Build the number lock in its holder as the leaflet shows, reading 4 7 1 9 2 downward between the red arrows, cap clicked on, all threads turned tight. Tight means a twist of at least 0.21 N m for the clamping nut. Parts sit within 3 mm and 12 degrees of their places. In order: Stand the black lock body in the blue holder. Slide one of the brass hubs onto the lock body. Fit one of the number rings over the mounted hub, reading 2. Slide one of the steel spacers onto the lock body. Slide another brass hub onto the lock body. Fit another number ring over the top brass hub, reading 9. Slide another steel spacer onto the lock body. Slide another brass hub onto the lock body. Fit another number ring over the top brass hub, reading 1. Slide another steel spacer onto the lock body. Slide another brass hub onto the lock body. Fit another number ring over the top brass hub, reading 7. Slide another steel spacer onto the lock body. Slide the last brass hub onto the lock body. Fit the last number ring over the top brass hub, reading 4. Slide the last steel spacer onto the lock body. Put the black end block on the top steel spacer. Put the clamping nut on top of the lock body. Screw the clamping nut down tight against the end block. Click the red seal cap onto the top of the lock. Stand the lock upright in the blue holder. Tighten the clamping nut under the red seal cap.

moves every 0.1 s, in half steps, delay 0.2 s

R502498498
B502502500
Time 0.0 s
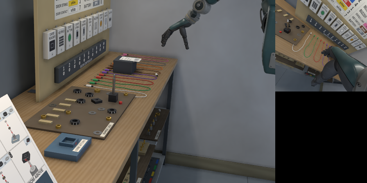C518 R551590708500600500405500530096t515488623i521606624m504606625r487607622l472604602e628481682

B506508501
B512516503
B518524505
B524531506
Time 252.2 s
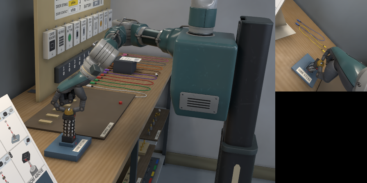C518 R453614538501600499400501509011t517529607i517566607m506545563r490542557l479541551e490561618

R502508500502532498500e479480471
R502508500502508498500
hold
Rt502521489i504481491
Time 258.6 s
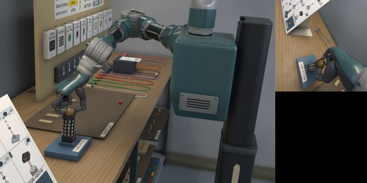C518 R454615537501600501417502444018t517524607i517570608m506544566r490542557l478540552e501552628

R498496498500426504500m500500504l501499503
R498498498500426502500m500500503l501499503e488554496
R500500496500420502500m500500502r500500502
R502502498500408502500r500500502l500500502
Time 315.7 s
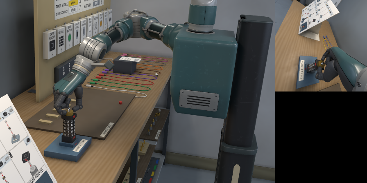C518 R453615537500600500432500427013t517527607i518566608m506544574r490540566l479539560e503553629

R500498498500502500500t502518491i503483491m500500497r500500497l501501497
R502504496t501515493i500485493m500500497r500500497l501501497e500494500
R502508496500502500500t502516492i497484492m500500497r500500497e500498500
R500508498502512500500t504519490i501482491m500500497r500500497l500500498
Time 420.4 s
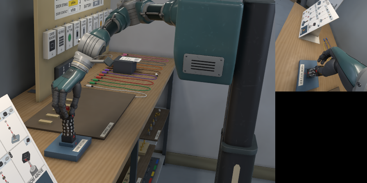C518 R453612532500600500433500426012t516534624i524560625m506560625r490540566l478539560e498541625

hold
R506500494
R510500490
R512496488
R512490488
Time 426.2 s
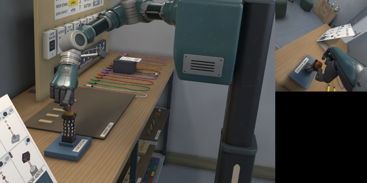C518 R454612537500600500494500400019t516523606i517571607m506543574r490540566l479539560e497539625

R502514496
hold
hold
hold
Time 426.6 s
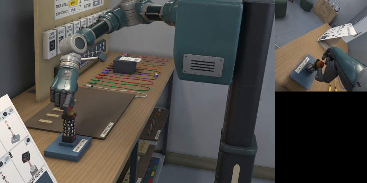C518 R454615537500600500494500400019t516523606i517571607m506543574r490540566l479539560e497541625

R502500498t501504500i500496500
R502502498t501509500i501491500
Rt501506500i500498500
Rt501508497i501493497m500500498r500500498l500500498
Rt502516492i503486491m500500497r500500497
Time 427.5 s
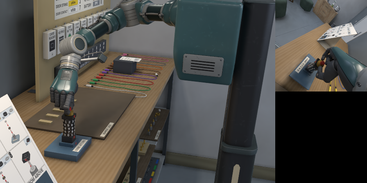C518 R454615537500600500494500400011t517529606i519566607m506543571r490540563l479540557e497541625

R502508496500522500500t504523488i504479488m500500497r500500497l500501498
R502508496500528498500t504524487i503478487m500500497l500500498
R506508498500528498500m500500497r500501497l500500498
R504508498500528498500t505524488m500500497l500501498e504488504
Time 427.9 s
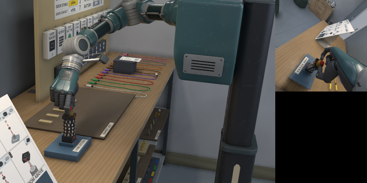C518 R454615537500600499482499402011t516528606i521566607m506543567r490540560l479541554e498540625

R502508498500528498500i503479488m500501498l500501498
R502508498500530498500
R502508498500528500500t508524487m500501499r500501499
R500508498500518500500
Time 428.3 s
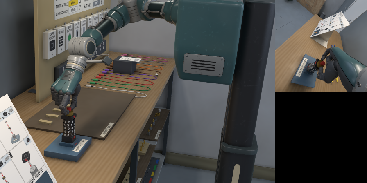C518 R454615537500600500463500407012t513528606i518566607m506544564r490541557l478542552e499538626

hold
R500508498500504500500r499501499
hold
hold
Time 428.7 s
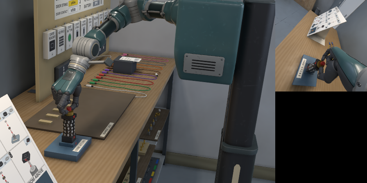C518 R454615537500600500454500411012t513528606i517566607m506545563r490542556l478542551e499538627

R502508498500508498500
R502508498500514498500
R502508498500518498500
R502508498500518498500
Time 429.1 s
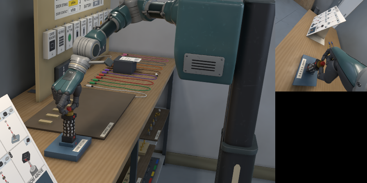C518 R454615537500600500452500412012t513528606i517566607m506545563r490542556l478542551e500538627

R502508498500514500500
Rt510524487r500501500
hold
hold
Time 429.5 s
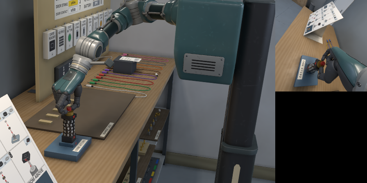C518 R454615537499600499444499417012t512528606i517566607m506545563r490543556l478542551e501540628

R502508498500504498500t506513495i502488495
R502508498500508498500t499500500i500499500r500499500
R502506498500510498500t500499500i500501500
R502504498502510500500t500498500i500502500
R502498498500512500500t501497500i500503500e502498502
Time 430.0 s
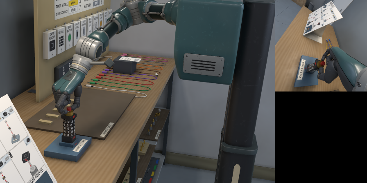C518 R454615537500600499442499418012t512528606i517566608m506545563r490543556l478542551e501540628

R502494498500512500500t500496501i499503500
R502494498500508500500t500496500i499503500
R504498498500506500500t502498500m500499504r500499504l500499503
Rt504499500i500501500m500500506
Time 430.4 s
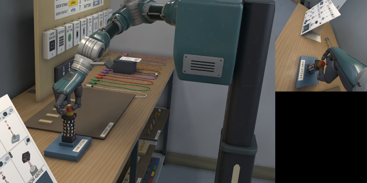C518 R454615537500600500436500423017t512525606i517569608m506545563r490542556l478542551e501541628

Rm500500506r500497504l501497504
Rt503500500m500500506r500499505l501499504
Rm500499505l501499504
Rt501497500i500503500r500501503
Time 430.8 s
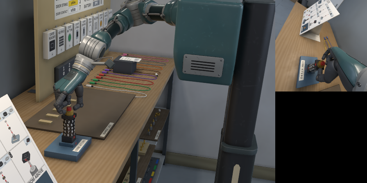C518 R454615537500600499434500425020t515523606i517571608m506544569r490540560l478540555e501541628

R500498498t499493501i499507500m500500502r500500502l500500502
Rr500500502
R502496498
R502490496502500500500t500499500
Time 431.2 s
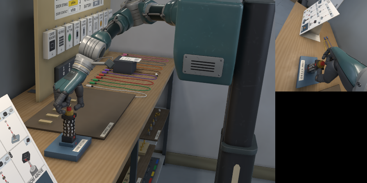C518 R454615537500600499434500425027t516518607i516576608m506544574r490540565l479539559e501541628

R502470498504504502500
R504454502506508504500
R517456523508516508500
R531470547512522510500
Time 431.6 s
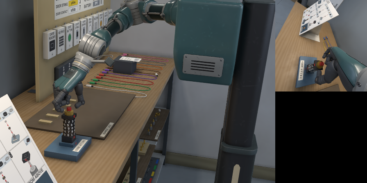C518 R454612537500600501434500425030t516516607i516578608m506544574r490540566l479539559e501540628

R540496565516526513500
R540520569516526513500
R536548559516526511500
R529564547516524509500
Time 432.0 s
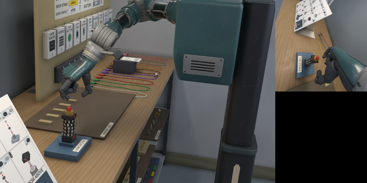C518 R458606546493599509423500436030t516516607i516578608m506544574r490540566l479539559e509539634

R519560531514518506500e512534500
R513544518510512504500
R508524506506506502500
hold
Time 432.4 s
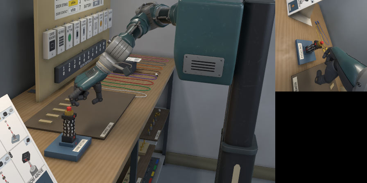C518 R464616557488597520414500449030t516516607i516578608m506544574r490540566l479539559e516546637

hold
hold
hold
hold
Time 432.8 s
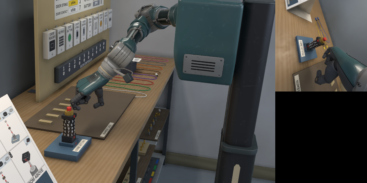C518 R465619559488597523412500452030t516516607i516578608m506544574r490540566l479539559e516548636

hold
hold
hold
hold
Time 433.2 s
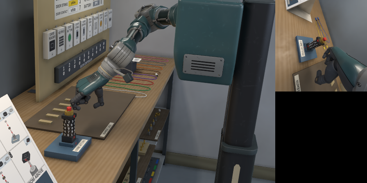C518 R465619559488597523412500452030t516516607i516578608m506544574r490540566l479539559e516548636

hold
hold
hold
hold
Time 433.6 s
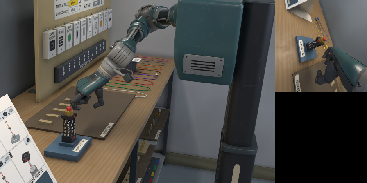C518 R465619559488597523412500452030t516516607i516578608m506544574r490540566l479539559e516548636

done
